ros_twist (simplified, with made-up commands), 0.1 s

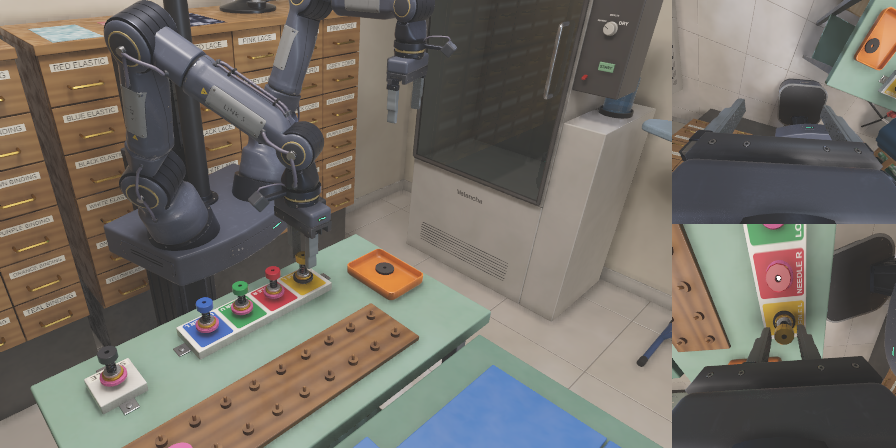R 439 -179 77, 0 0 -100, -96 27 0, 37. L 443 214 260, 0 0 -100, 0 -100 0, 110. Base. Camera 928 -832 624, -46 73 -50, 84 54 1

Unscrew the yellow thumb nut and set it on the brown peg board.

right_twist: {linear: {x: 0.000, y: 0.000, z: 0.000}, angular: {x: 0.00, y: 0.00, z: -2.04}}
right_gripper: {position: 0.037}
left_twist: {linear: {x: 0.000, y: 0.000, z: 0.000}, angular: {x: 0.00, y: 0.00, z: 0.00}}
left_gripper: {position: 0.110}
cmd_vel: {linear: {x: 0.000, y: 0.000}, angular: {z: 0.00}}
